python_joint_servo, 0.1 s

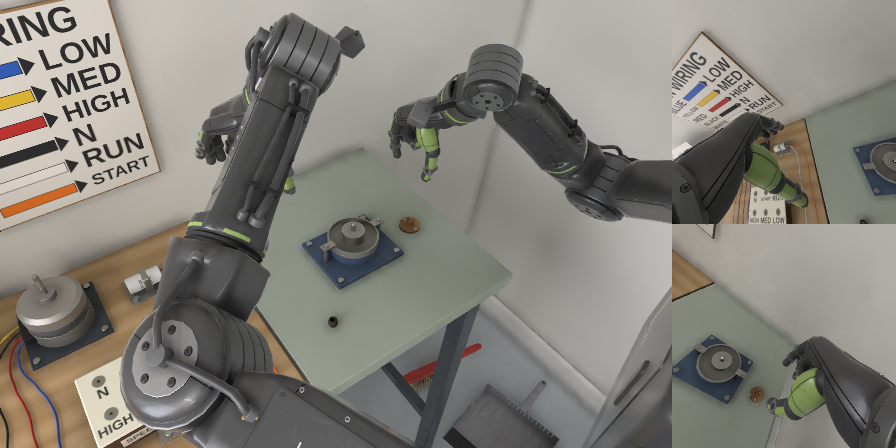R joints 39 34 -22 121 26 -111 44, 484 -248 171, 0 0 -100, 97 -25 0, 36, tips 15 11 124, 15 82 126, 6 43 74, -10 41 66, -21 39 59. L joints 83 9 -63 82 44 -97 59, 578 -7 259, 0 0 -100, -100 0 0, 96, tips 15 12 123, 21 -106 124, 4 -106 125, -13 -107 122, -28 -104 102. Torso joints 430. Base. Camera 152 336 693, 45 -54 -71, -76 -65 0
right.servo_j([0.673, 0.594, -0.384, 2.114, 0.451, -1.939, 0.773])
right.gripper.move(0.036)
right.move_thumb(0.015, 0.011, 0.124)
right.move_index(0.015, 0.082, 0.126)
right.move_middle(0.006, 0.043, 0.074)
right.move_ring(-0.010, 0.041, 0.066)
right.move_little(-0.021, 0.039, 0.059)
left.servo_j([1.447, 0.159, -1.098, 1.428, 0.769, -1.702, 1.026])
left.gripper.move(0.096)
left.move_thumb(0.015, 0.012, 0.123)
left.move_index(0.021, -0.106, 0.124)
left.move_middle(0.004, -0.106, 0.125)
left.move_ring(-0.013, -0.107, 0.122)
left.move_little(-0.028, -0.104, 0.102)
torso.move(0.430)
base.move(0.000, 0.000, 0.000)

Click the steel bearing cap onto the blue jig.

right.servo_j([0.679, 0.624, -0.393, 2.117, 0.480, -1.928, 0.790])
right.move_index(0.014, 0.083, 0.126)
right.move_little(-0.022, 0.039, 0.059)
